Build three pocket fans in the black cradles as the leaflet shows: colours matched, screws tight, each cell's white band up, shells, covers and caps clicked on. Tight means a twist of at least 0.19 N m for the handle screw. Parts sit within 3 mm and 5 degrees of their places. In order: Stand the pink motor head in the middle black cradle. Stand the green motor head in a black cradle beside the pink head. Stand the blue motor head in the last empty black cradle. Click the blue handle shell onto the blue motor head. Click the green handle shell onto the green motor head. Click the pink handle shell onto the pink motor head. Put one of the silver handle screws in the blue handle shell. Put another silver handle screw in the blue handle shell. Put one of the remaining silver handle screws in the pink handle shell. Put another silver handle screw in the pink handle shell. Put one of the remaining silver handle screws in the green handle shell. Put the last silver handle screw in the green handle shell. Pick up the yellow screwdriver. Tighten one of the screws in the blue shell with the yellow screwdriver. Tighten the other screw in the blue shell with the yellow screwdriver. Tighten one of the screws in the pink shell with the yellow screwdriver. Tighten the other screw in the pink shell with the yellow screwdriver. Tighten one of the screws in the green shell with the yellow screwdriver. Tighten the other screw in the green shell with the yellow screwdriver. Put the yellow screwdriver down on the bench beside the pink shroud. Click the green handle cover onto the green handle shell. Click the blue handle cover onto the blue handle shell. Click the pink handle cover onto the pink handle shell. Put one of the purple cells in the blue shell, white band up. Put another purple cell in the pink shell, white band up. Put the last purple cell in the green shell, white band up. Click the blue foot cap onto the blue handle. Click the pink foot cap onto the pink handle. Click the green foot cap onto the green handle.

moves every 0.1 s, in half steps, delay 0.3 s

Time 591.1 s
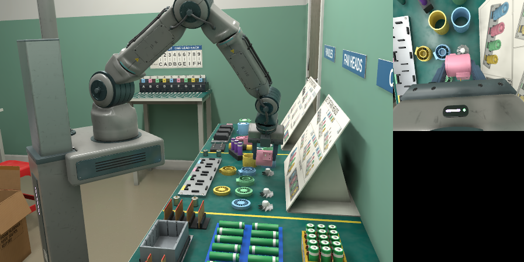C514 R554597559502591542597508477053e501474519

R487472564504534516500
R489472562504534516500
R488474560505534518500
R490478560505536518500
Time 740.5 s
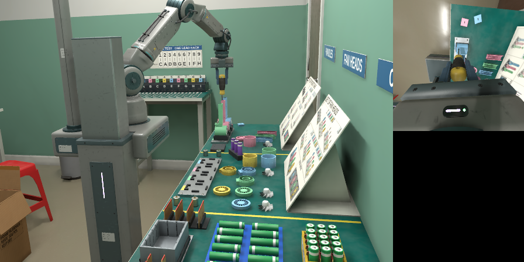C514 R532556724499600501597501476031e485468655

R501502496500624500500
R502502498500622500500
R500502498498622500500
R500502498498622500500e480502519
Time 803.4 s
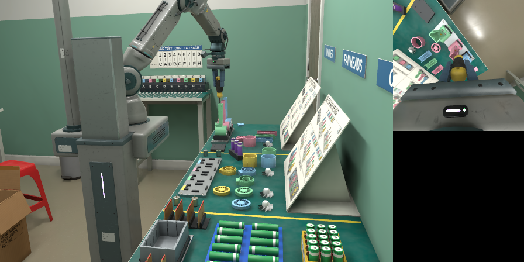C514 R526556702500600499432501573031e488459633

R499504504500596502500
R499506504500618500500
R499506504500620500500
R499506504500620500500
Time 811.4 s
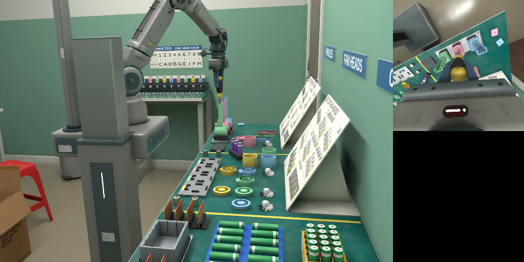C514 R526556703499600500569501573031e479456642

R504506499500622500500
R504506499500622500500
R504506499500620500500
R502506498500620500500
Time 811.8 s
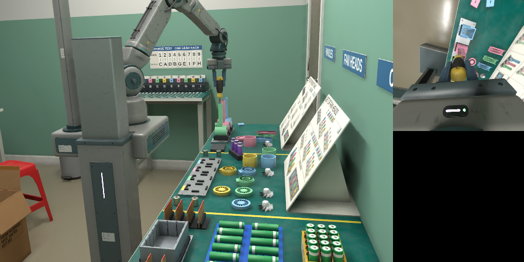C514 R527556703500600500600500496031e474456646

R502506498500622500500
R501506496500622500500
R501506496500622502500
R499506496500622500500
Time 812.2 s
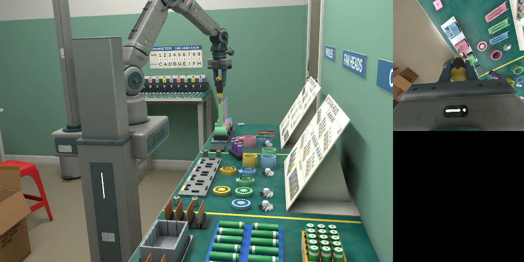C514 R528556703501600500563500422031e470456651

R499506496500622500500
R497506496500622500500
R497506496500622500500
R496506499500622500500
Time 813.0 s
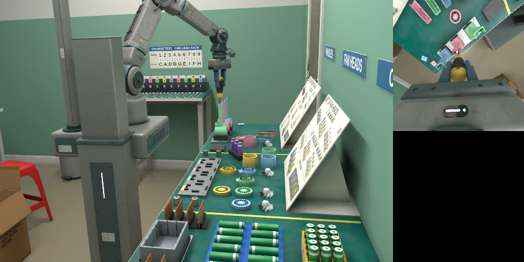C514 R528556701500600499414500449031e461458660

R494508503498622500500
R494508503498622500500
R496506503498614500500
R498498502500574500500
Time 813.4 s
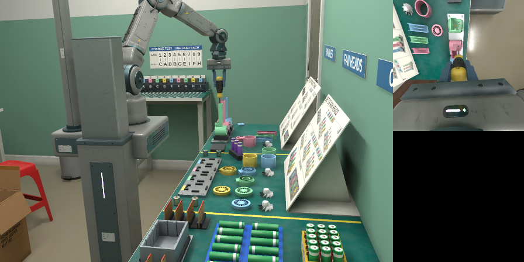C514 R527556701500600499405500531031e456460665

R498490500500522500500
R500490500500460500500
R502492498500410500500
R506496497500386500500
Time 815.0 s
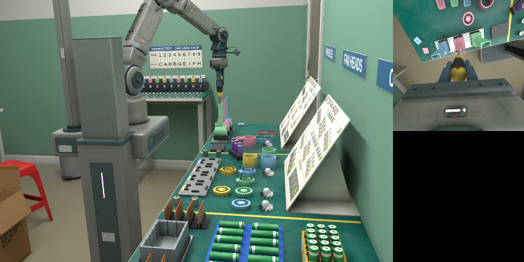C514 R528555702501600499487499401031e467456653

R497500505500380500500
R496498503500380500500
R496500501500378500500
R496500501500378500500
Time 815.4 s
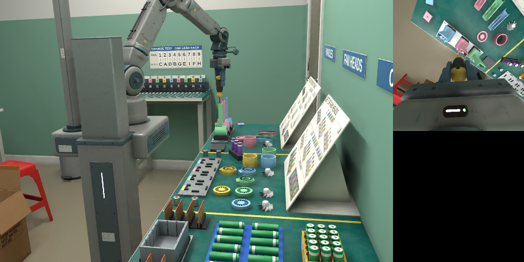C514 R528555703500600500567500426031e471456649

R494500501500380500500
R494500499500380502500
R495500497500380502500
R497500496500380500500
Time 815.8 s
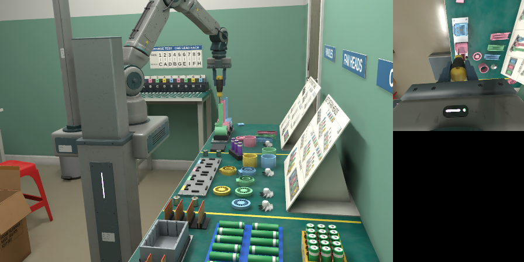C514 R527555703500600499600500505031e475456645

R497500496502380500500
R497500496502380500500
R499500494500378500500
R499500496500378500500e529508474
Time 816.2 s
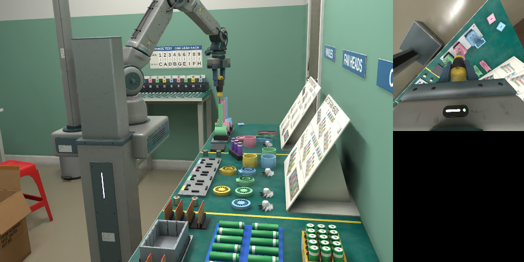C514 R526555703499600499561501579031e479456641

R499500496500380500500
R503500495500380500500
R501500496500388500500
R502506498500428500500
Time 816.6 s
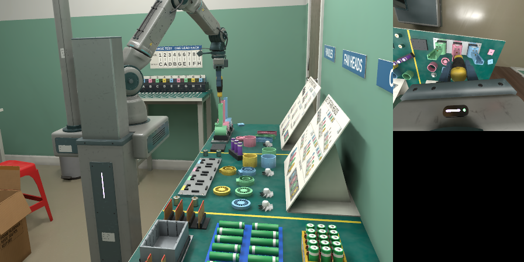C514 R526555702499600499478501598031e484458636

R500510498
R500508500500512500500
R500506502500532500500
R500506502500526500500
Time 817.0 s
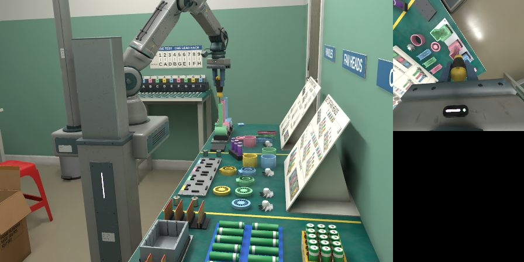C514 R526556701500600499424501565031e488459633

R500506500500512500500
hold
hold
R498506502500548500500
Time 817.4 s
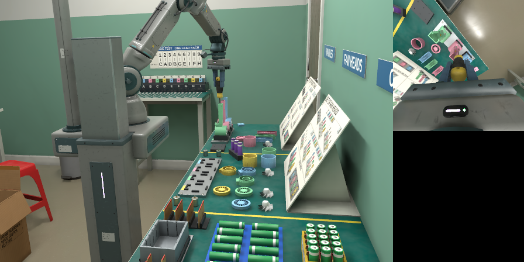C514 R526556702500600499434501575031e487459634

R499506504500596500500
R499506506498618500500
R499506506498622500500
R501506504500622500500
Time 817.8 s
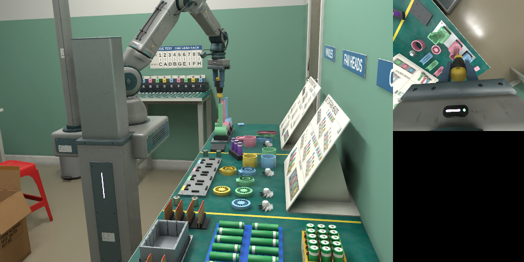C514 R526556702499600499452500587031e485458635

R501506504500622500500
R501506504500622500500
R503506504500622500500
R503506504500622500500
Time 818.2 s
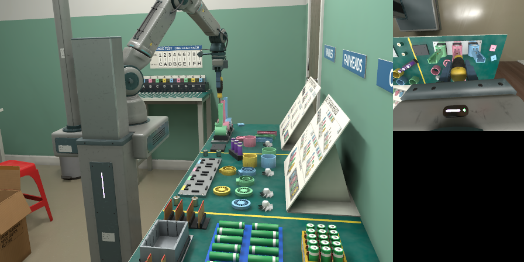C514 R526556703499600499534501594031e480457640

R504506501500622500500
R504506501500622500500
R504506499500622500500
R504506499500622500500
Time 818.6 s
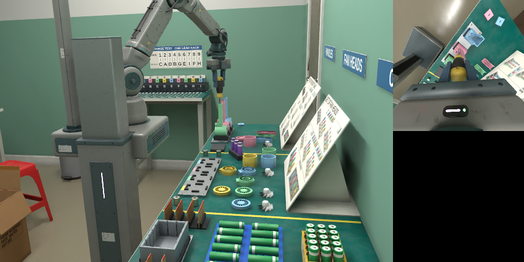C514 R527557703500600500593500536031e476456645

R504506499500622502500
R504506497500622502500
R502506498500622500500
R500506498500622500500
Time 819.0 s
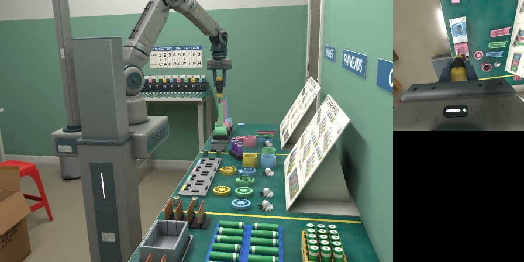C514 R528557703500600500589500454031e472456649

R500506498500622500500
R499506496500622500500
R499506496500622500500
R497506496500622500500
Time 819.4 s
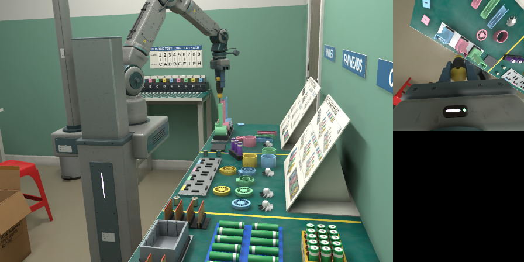C514 R528557702501600500523500403031e467457654

R497508496500622500500
R496508499500622500500
R496508499500622500500
R496508499500622500500
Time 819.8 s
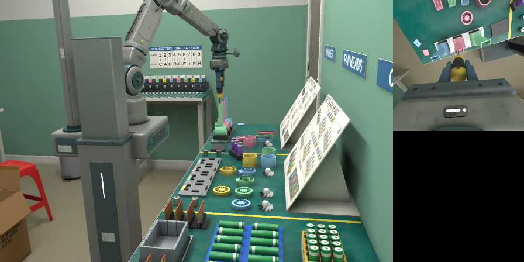C514 R528557701501600499442500419031e463458658

R494508501500622500500
R494508501500622500500
R494508503498622500500
R496508503498622500500
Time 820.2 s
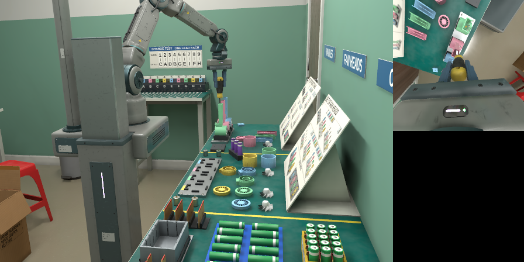C514 R527557701500600499400500490031e458460663

R497506505498614500500
R496498503500574500500
R498490500500524500500
R502488498500462500500
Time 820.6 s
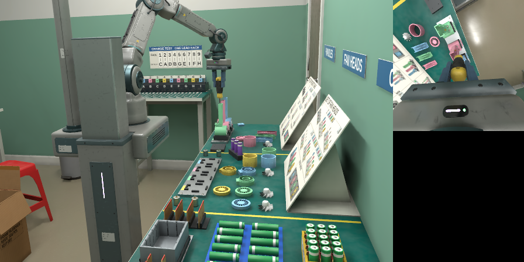C514 R526557701499600499427500569031e453463669

R504492497500414500500
R504498499500390500500
R504498499500386502500
R504498499500386500500
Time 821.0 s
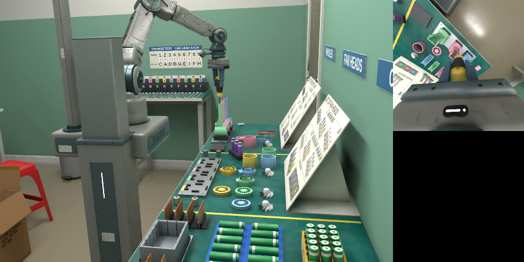C514 R526555701500600498428501569031e453462668

R504500499502386500500
R504500499502386500500
R504500501500386500500
R505500503500386500500
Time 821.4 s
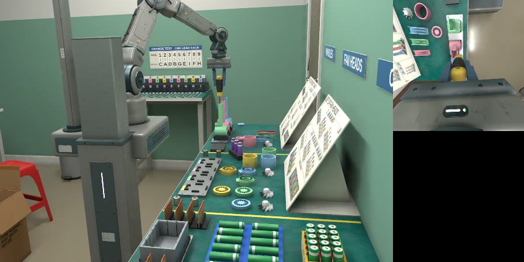C514 R527555701500600498400500494031e458459662

R503500504500384500500
R503498504500384500500
R501498504500386500500
R501500504500386500500
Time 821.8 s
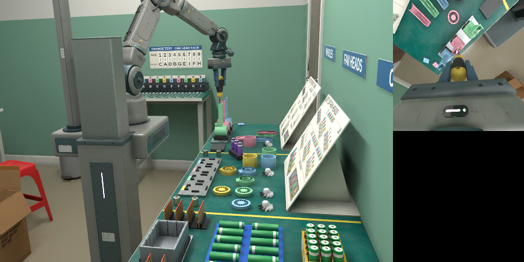C514 R528555702501600499437500423031e463457657

R499500504500386502500
R499500504500386502500
R499500504500386500500
R496500503500386500500
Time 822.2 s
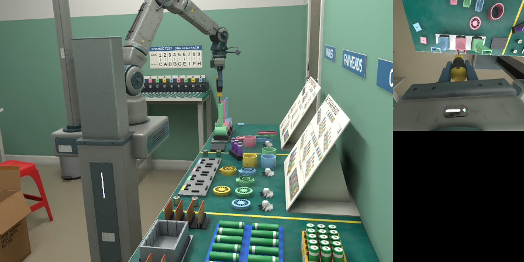C514 R528555702501600500515500401031e467456653

R496500503500386500500
R496500501500384500500
R496500501500384500500
R496498501500386500500
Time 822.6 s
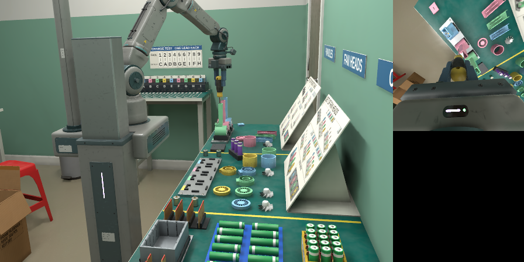C514 R528556703500600500583500444031e472456649

R496500499500386500500
R496500499500386500500
R495500497502394500500e523502475
R498506498500432500500
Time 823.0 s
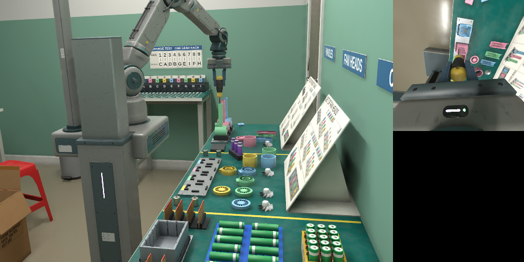C514 R527555703499600499597501523031e475456645

R500510498500476500500
R500510502500512500500
R500506502500538500500
R502506502500572500500
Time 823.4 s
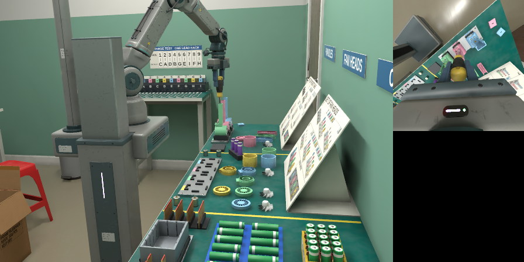C514 R526556703500600499566501575031e478457642

R502506502500602502500
R504506501500618500500
R504506501500622500500
R504506499500624500500
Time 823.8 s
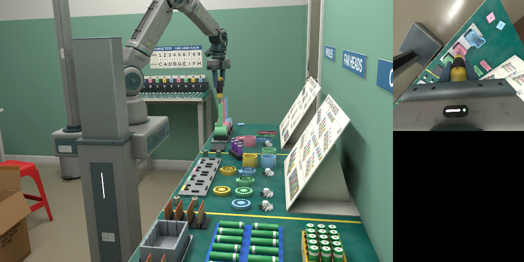C514 R527557703500600500588501547031e476456645

R504506499500624500500
R504506497500622500500
R502506498500622500500
R501506496500622500500
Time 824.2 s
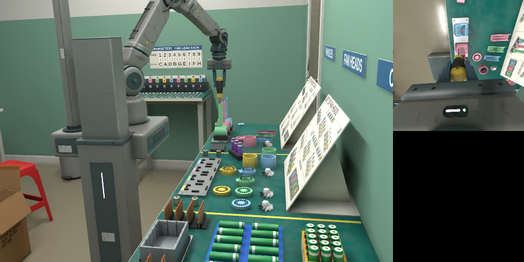C514 R528557703500600500593500464031e472456649

R501506496500622500500
R499506496500622502500
R499506496500622500500
R497506496500622500500
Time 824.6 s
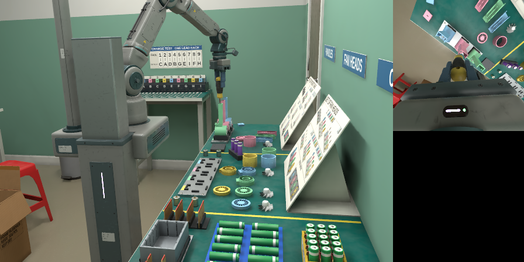C514 R528557702501600500534499406031e468457653

R497506496500622500500
R495508497500624500500
R496508499500624500500
R496508499500622500500
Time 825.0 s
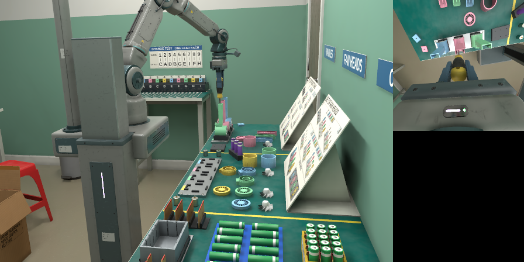C514 R528557701501600499451499413031e463458658

R496508501500622500500
R494508501500622500500
R494508501500614500500
R496506501500574500500
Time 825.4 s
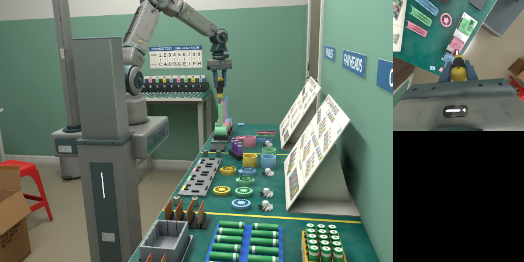C514 R527557701500600499402500481031e458460663

R498506502498532500500
hold
hold
R500506500500490500500
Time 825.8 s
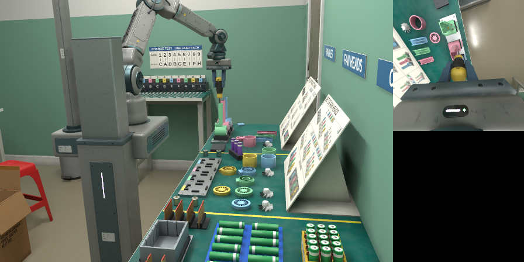C514 R527557701500600499409501541031e455462667

R502504500500478500500
R502498500500484502500
R502490500
R500484500502500500500
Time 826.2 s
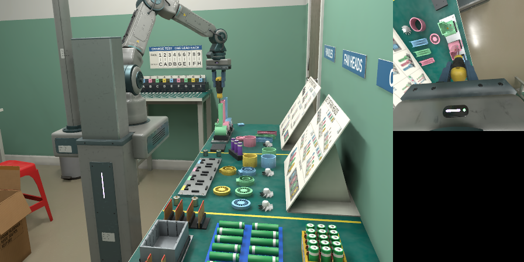C514 R527557701500600498407501536031e455461666

R498482500502492500500
R500484500500458500500
R504488499500422500500
R504488497500404500500
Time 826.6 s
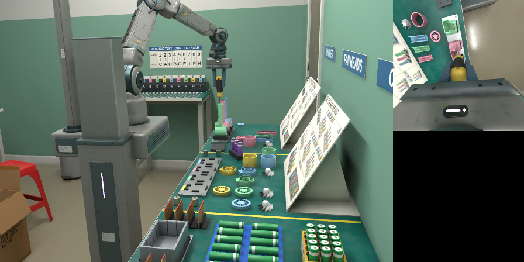C514 R527555701500600499405500531031e455460665

R503486495500400500500
R503486495500400500500
R501488494500400500500
R501490492500400500500
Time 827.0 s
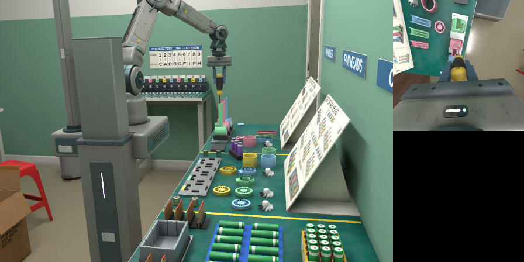C514 R527552701500600498403500477031e458457660

R499492490500398502500
R499496490500398502500
R499498492500406500500
R499498496500440500500
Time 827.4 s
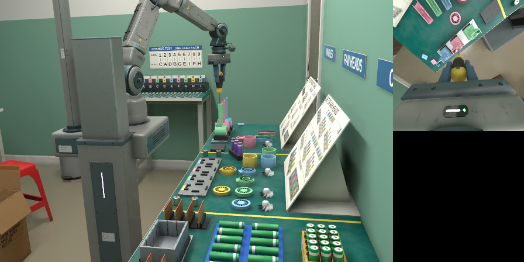C514 R528550699501600499443499418031e461455654

hold
hold
R500500502500500500500
R500500500
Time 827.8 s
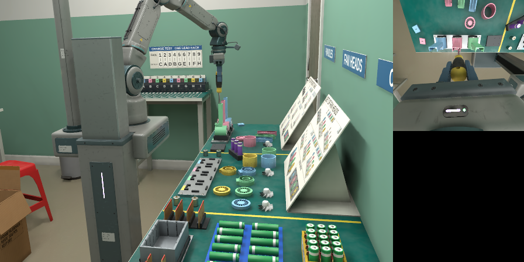C514 R527549698500600499494499400031e463454651

R500510500
R500520500
R500524502
R500522502500498498500
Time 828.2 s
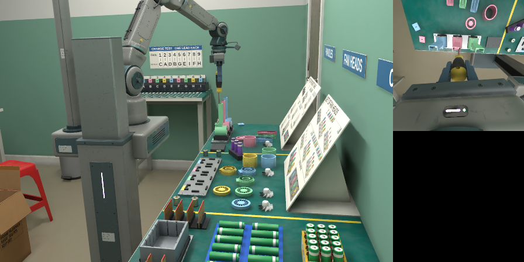C514 R527550698500600499494499400031e463454651

R500520500
R500516498500502500500
R500510498500518500500
R500508498500538500500
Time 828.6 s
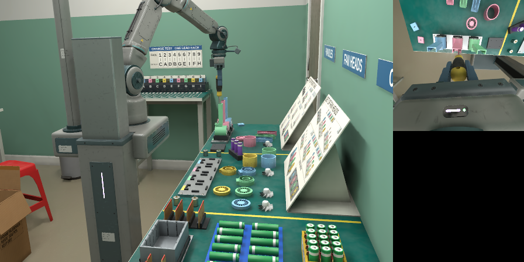C514 R527555699501600499495499400031e464455653

R500506498500568500500
R498506498500596500500
R498506498500610500500
R496506499500612500500
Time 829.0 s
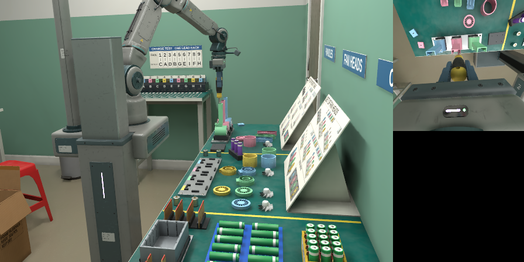C514 R527556698501600499468499405031e463456655

R496506499500612500500
R496506499500612500500
R496506499500614500500
R496506501500614500500
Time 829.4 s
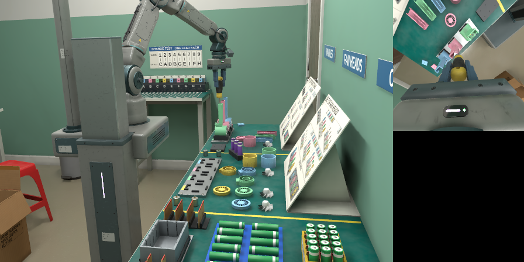C514 R527556697500600498411499455031e459457659

R494506503498614500500
R494506503498612500500
R494506503500612500500
R496506503500606500500
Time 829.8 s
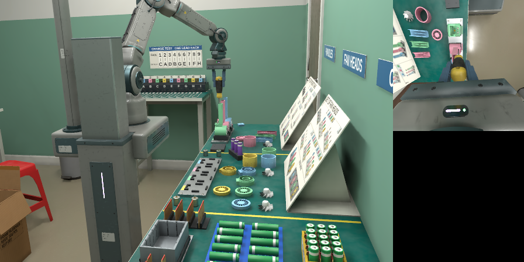C514 R526556697499600499406499533031e455460664

R498498502498568500500
R498490502498520500500
R500488500500458500500
R502490498500410500500
